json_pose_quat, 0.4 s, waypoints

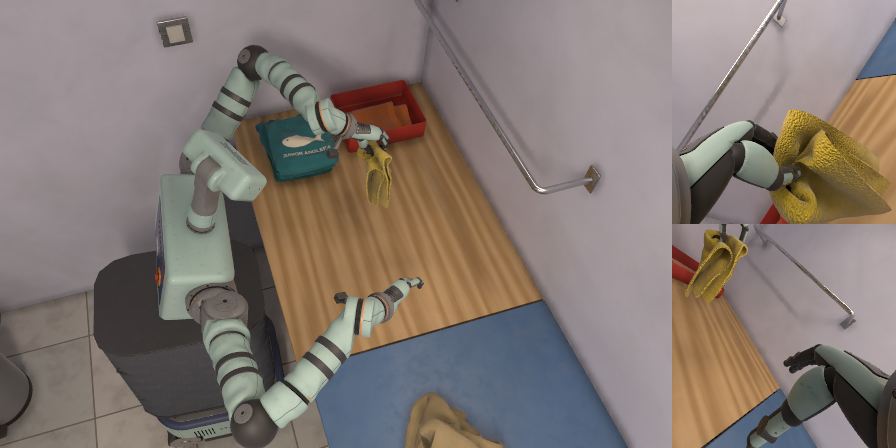R 534 -283 1043, 30 17 -94, 82 46 34, 81, tips 12 -10 103, 18 89 104, 3 89 106. L 576 123 1099, 26 9 -96, -96 10 -25, 9, tips 16 -30 104, 18 -51 104, 3 -52 105. Base. Camera 249 -884 2265, 12 56 -82, 98 -22 0
{"right": {"position": [0.534, -0.283, 1.043], "rotation": [0.088, 0.498, 0.849, 0.151], "gripper": 0.081, "thumb": [0.012, -0.010, 0.103], "index": [0.018, 0.089, 0.104], "middle": [0.003, 0.089, 0.106]}, "left": {"position": [0.576, 0.123, 1.099], "rotation": [0.125, -0.670, 0.730, -0.054], "gripper": 0.009, "thumb": [0.016, -0.030, 0.104], "index": [0.018, -0.051, 0.104], "middle": [0.003, -0.052, 0.105]}, "base": [0.000, 0.000, 0.000]}

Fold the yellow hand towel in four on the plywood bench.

{"right": {"position": [0.534, -0.283, 1.042], "thumb": [0.013, -0.010, 0.104], "index": [0.018, 0.088, 0.104], "middle": [0.003, 0.089, 0.105]}, "left": {"position": [0.549, 0.082, 1.088], "rotation": [0.111, -0.671, 0.733, -0.031], "gripper": 0.000, "thumb": [0.016, -0.053, 0.094], "index": [0.017, -0.038, 0.099], "middle": [0.004, -0.045, 0.102]}}
